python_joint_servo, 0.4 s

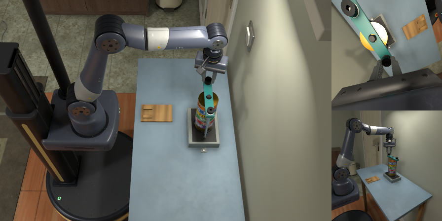R joints -7 30 62 0 88 -69, 549 57 270, 1 0 -100, -97 25 -1, 25. Torso joints 428. Base. Camera 390 -737 1284, 0 54 -84, 100 1 1
arm.servo_j([-0.114, 0.517, 1.084, 0.001, 1.531, -1.206])
arm.gripper.move(0.025)
torso.move(0.428)
base.move(0.000, 0.000, 0.000)

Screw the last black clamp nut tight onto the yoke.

arm.servo_j([-0.113, 0.517, 1.084, 0.003, 1.534, -0.314])
arm.gripper.move(0.014)
